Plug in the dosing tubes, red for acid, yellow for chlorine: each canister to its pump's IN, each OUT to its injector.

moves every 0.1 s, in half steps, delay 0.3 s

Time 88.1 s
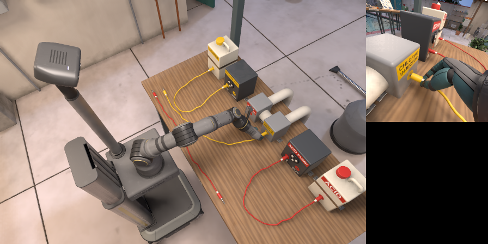C560 R573797397548584526547500412000t511534604i513549606m505538553e483722364

R515502515
R510502508
R504502502
R500502496
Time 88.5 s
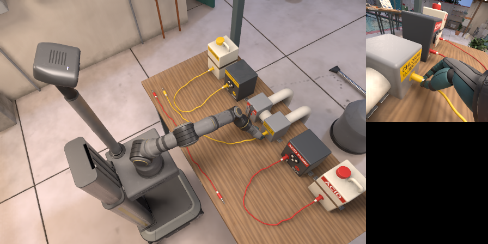C560 R574797397548584525547500412000t511534604i513549606m505538553e484723365

R498502494
R498502496
hold
hold
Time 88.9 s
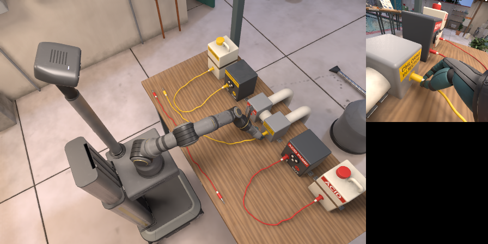C560 R574797397548584526547500412000t511533604i513549606m505538553e483722364

hold
Rt502519492i503480491
R500500498t501505497i501494497m500499504
Rt500488500i499509500m500499508
Rt500483500i499515500m500500506
Rt499482500i498517500m500500503
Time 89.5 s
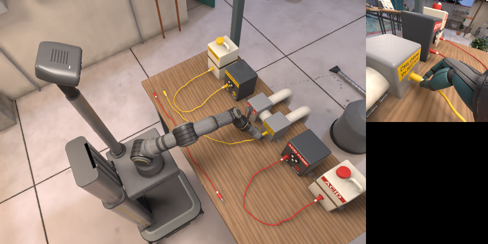C560 R573797397548584526548500412000t513533605i514548606m505538553e482722364

Rt500489500i499510500m500500502
Rt500496500i500503500m500500503
hold
Rt500501500i500499500
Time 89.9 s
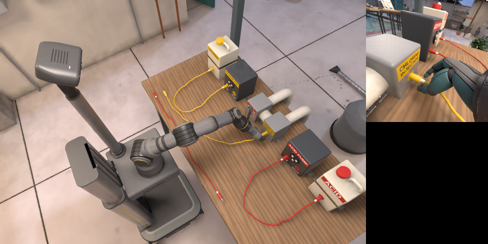C560 R573798396548584526548500412017t513519605i513561606m505537560e482722364

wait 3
R490486498
R474462491500498500500
R446448497500492500500
R417450514500484500500
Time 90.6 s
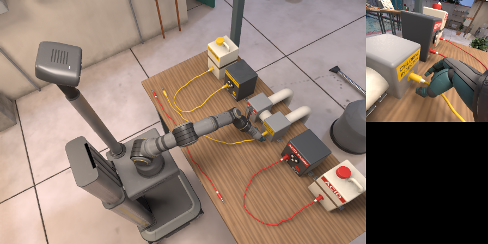C560 R573797396548584526548500412022t513515605i513564606m505537562e482721364

R394466537500474500500
R383484555500468500500
R379498564502464500500e430448505
R379506568502464500500
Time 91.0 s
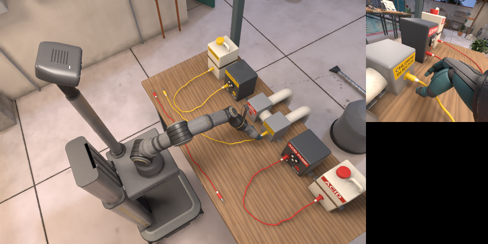C560 R566791396547584528551500414022t513516605i513563606m505537562e476714362

R379508570502462500500
R379510570500462500500
R381508570500462500500
R381508570500462502500
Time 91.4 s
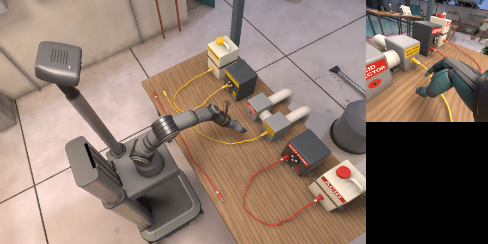C560 R547789406542583537566500425022t513516605i513563606m505537562e464705363

R381508570502462502500
R381508570502462502500
R381508570502462500500
R382508573502462500500
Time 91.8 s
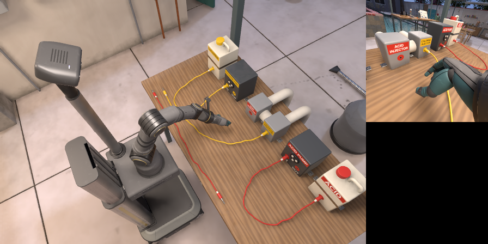C560 R527790418533583545581500441022t513516605i513563606m505537562e453699366

R382508573502462500500
R382508573502462500500
R383508571500462500500
R383508571500462500500
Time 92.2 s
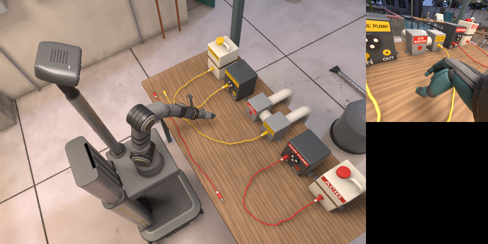C560 R507792430523582552591500459022t513516605i513563606m505537562e442697370

R382506573502462500500
R380506572502462502500e528506509
R382506573502462502500e551510514
R382506573502462500500
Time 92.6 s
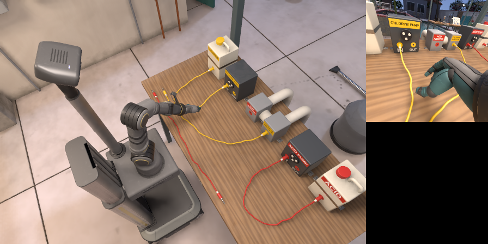C560 R487793442512582556598500480022t513516605i513563606m505537562e437696372

R386512577502462500500
R390524579502464500500
R408538574502472500500
R435548561502482500500
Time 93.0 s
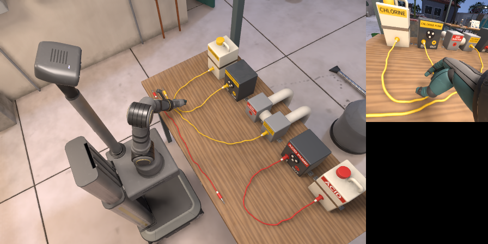C560 R467794455500582558600500501022t513516605i513563606m505537562e444698374

R462544542500490500500
R481528523
R494512508
hold
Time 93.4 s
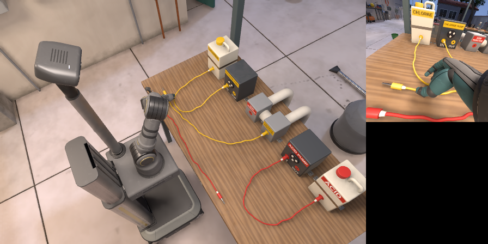C560 R450799467490581558598500518022t513516605i513563606m505537562e457705387

hold
hold
hold
hold
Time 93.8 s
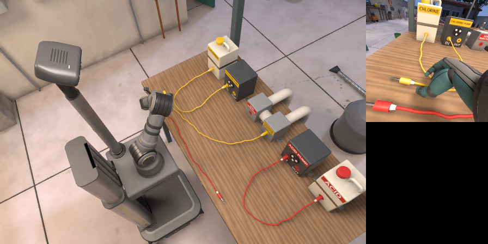C560 R448803470489581557598500520022t513516605i513563606m505537562e459709392

hold
hold
R502498498
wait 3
R499508516502494502500t500505500i500494500
R494520534502488502500
R492532540502486502500t500505500i500494500
R492536536500490500500t500505500i500494500
R495526522500494500500t500505500i500494500
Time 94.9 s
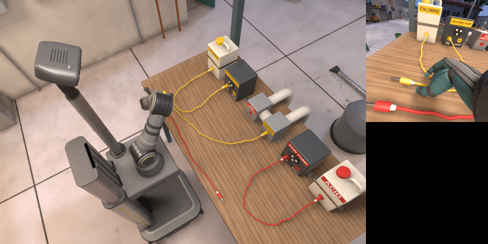C560 R448803471488581557598500521019t513517605i513561606m505537562e459709392

Rt500505500i500494500
R500504502t500504500i501494500
Rt500505500i501493500
Rt500505500i501493500
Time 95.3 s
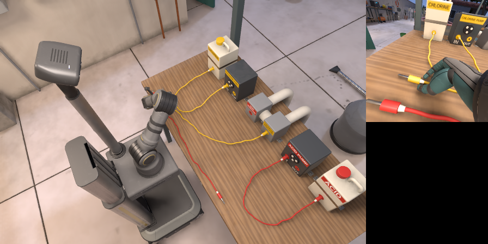C560 R446808476484581557596500526010t513523605i513554606m505537562e462715398

Rt499506499i500492499
Rt499506500
Rt499504499i500493498
Rt500509497i502488496m500500498
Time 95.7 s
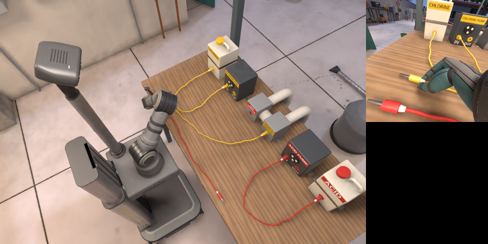C560 R446808477484581557596500527003t514527605i514549607m505537563e463715398

Rt501517493i504480492m500500497
Rt501518493i504480491
Rm500500497
Rm500500497
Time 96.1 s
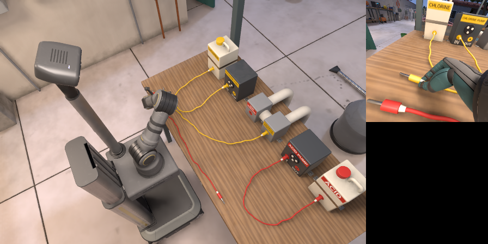C560 R446808477484581557596500527000t514529605i514546606m505537562e463715398

hold
R504486498500502500500t500516494i503483493m500500497
R508456496500504500500t500515495i503484494e487472469
R525434489500514500500t500512496i502486495m500500498e478458453
R547432478500528500500t500508498i502490497m500500498
R568448469500540500500t500507498i502492497
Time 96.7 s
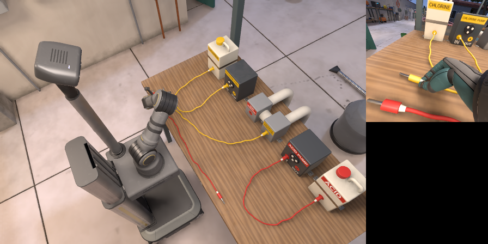C560 R446808476484581557596500527000t514530605i514545606m506537557e463715398

R580468466500548500500
R584482464500552500500m500500501
R586488464500552500500
R586492464500552500500
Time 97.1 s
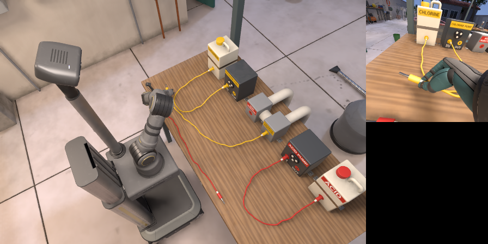C560 R453798474491581558599500514000t514528605i514545606m506537554e459708391

R586492464500552500500
R588492464500552500500
R586492466498552500500
R586492466498552500500
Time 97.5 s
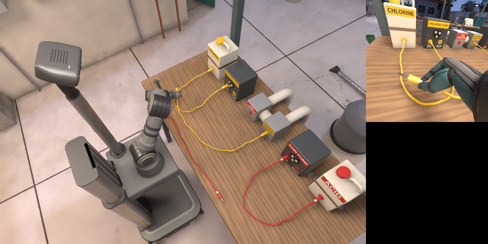C560 R467796468508581559599501486001t514527605i515543605m506537555e458707388

R586494466500552500500e526516505
R586494464500552500500m500500501
R586494466500552500500
R586492466500552500500
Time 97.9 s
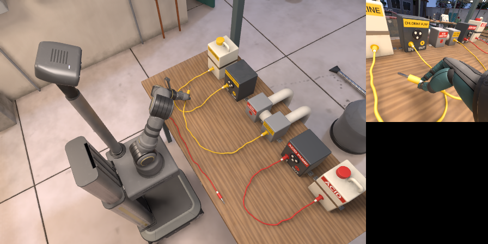C560 R481795463524581553591501458001t514527605i515543605m506537555e460708389

R586492466500552500500
R588494466500552500500
R592496468500550500500
R601502479498548500500
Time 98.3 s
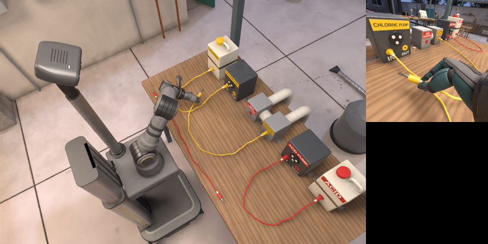C560 R496794457539581544574501433001t514527605i515543605m506537556e464711390

R615514489498546498500
R614524503500538498500t499510498i500493498
R599530515500524498500t500511497i501492497m500500499
R571526517t500513497i501491497
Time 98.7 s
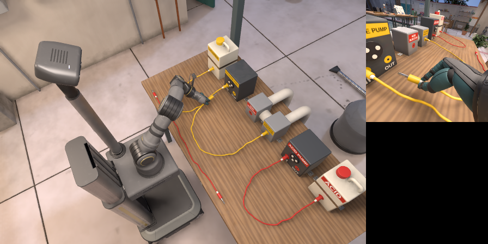C560 R511793452549581531552501415001t514527605i515543605m505537556e469716392

Rt501513496i502489496m500500498
R516508507t501514496i502487495
Rt500510497i501490497m500501498
R502500500t500508498i500492498m500501500
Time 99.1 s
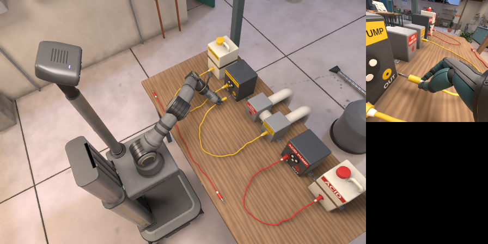C560 R528797453554581521537500407000t513528605i514545606m506537556e475726398

Rm500500501
hold
Rm500499502
hold
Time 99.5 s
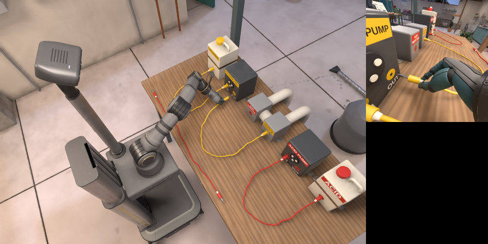C560 R529798454555581522537500407000t513528605i515545606m506538554e475728399

hold
R504498504
R506498510
R509498512
R514498511
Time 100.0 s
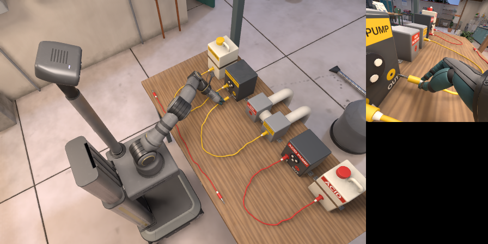C560 R530798454555581522537500407000t512528605i515544606m505537556e475728399

R516498509
R516498507
R512496507500502504500
R508494506498504508500
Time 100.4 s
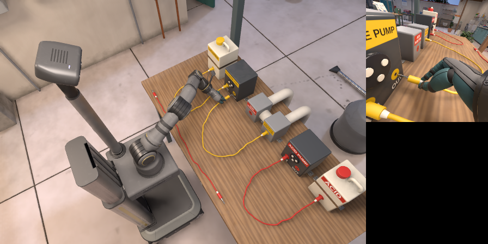C560 R531798456555581522537500407000t512528605i515544606m505537556e475730400

R508494506498504510500
R512494509498504508500
R514496509
R516498509
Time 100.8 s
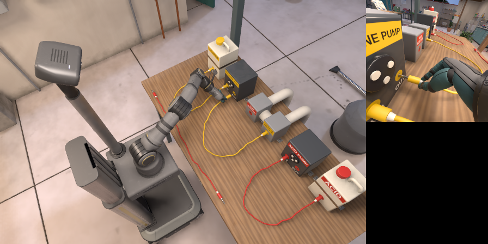C560 R533798457552583520535500406000t512528605i515544606m505537556e476732402

R516498509
R518500509t502510497i501491497
R516500509t503511497i501490497m500500499
Rt503512496i501489496m500501498
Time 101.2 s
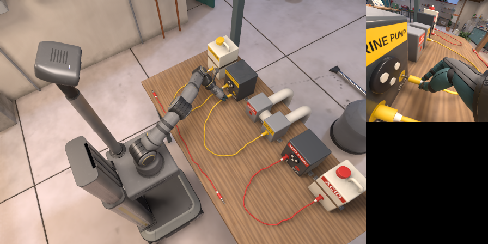C560 R534797459551584519534500406000t511528605i515544606m505537556e476734403

Rt503514496i502488495
Rt503514496i502486495m500501498
Rt503514496
hold
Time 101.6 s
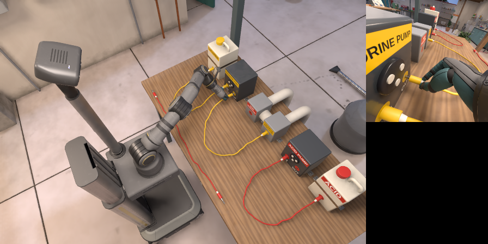C560 R536797460551584519534500406000t510529605i514545606m506538554e476736405

Rm500500499
R504500500500500500500
R506500502t504520493i504480491
R508500502t505524490i505476488
R512502505
R516502507t505524490i505475488
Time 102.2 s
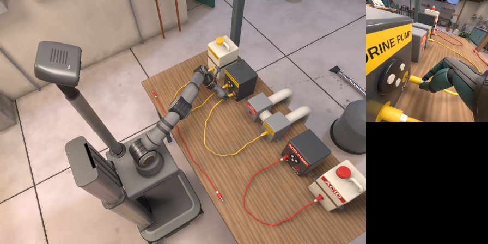C560 R536797460551584519534500406000t510529605i514544606m506538553e476736405

R518502509
R522500511
R525502513
R527502515
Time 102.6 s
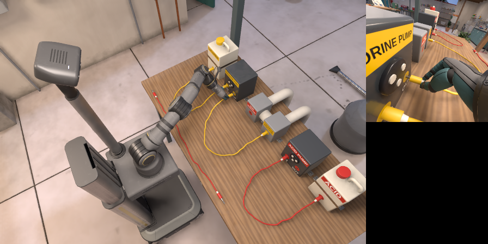C560 R536797460550584518534500406000t509531604i514545606m506538553e476737405

R527504515
R523500513
R522502511
hold
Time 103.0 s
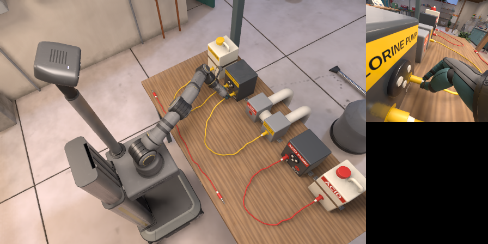C560 R539797461550585518534500406000t509531604i514546606m506538553e475740407

R518502507
R512504503
R506504498
R500504494
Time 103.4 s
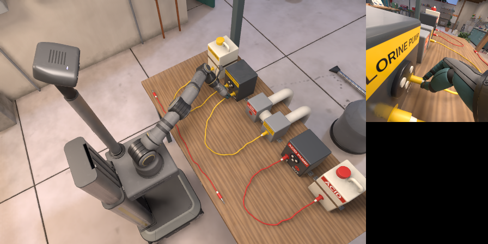C560 R539797462550585518533500406000t509531604i513546606m506538553e475741408

R498504492
hold
hold
R500502496
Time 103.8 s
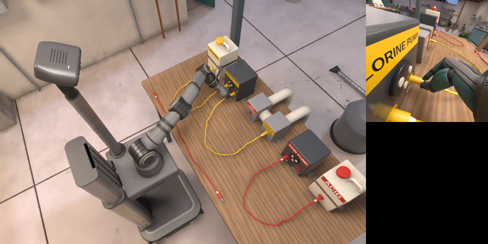C560 R539797461551584518534500406000t510531605i514545606m506538553e475740407

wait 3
Rt504521492i504479490m500500501
Rt503507497i501494497m500499504
Rt502492500i499512500m500500506
Rt502486500i499519500m500499508
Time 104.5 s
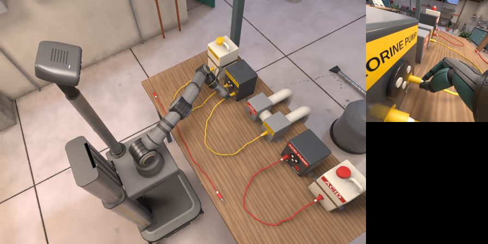C560 R539797461551584519534500406000t511530605i514544606m506538553e476738406

Rt502485500i499521499m500498505
Rt501490499i500512499m500499503
Rt500496500i500504500m500500502
Rt499500500
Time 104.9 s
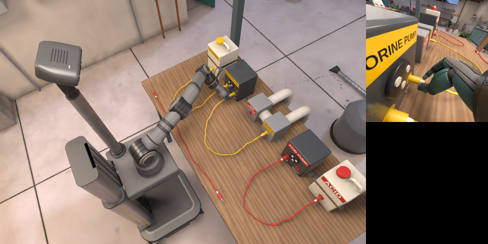C560 R538798461551584519534500406013t513521605i513556606m506537560e476738406

hold
Rt500501500i500499500
R492484494
R477462485500502500500
R462448460500510500500
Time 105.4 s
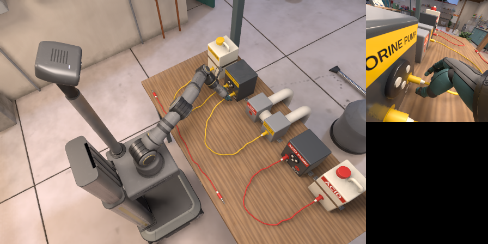C560 R538798461551584519534500406022t512515605i513564606m506536562e476738406

R453450428500524500500
R455464398500536500500
R462482378498544498500
R466496368498548498500e505456440
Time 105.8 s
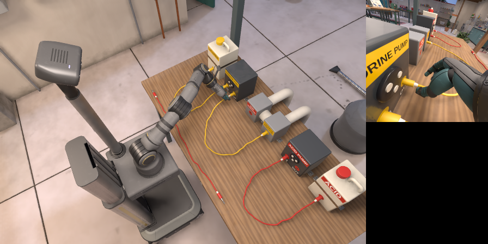C560 R535792457551584518532500405022t513515605i513563605m506536563e475733403

R468504366498550500500
R470508364498550500500
R470508366498550500500
R470508366498552500500
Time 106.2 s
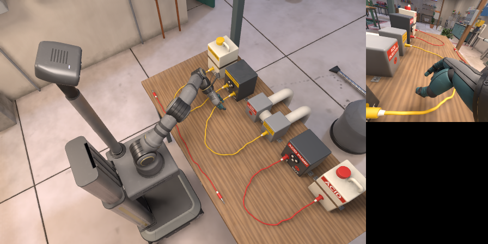C560 R528789438555583505509500400022t513515605i513563605m506536563e475723394

R470508366498552500500
R470508364498552500500
R472506365498552500500
R472506365498552500500
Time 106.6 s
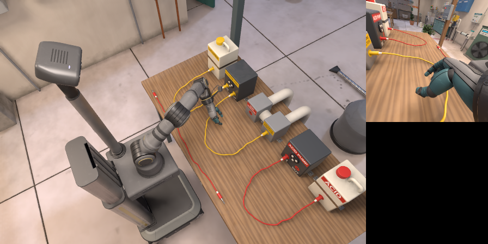C560 R523791416555583489481500402022t513515605i513563605m506536563e475717384

R472508367498552500500
R472508367498550498500
R472508367498550498500
R472508367500550498500
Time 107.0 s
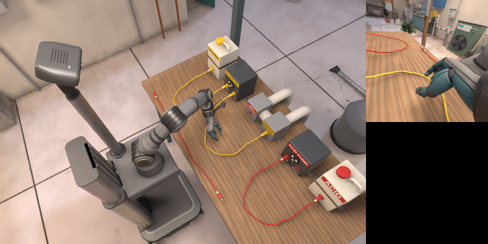C560 R518792394550583474454499411022t513515605i513563605m506536563e472712376

R472508369500550500500
R472506369500550500500
R472506367498550500500
R476514367498548500500e494498454
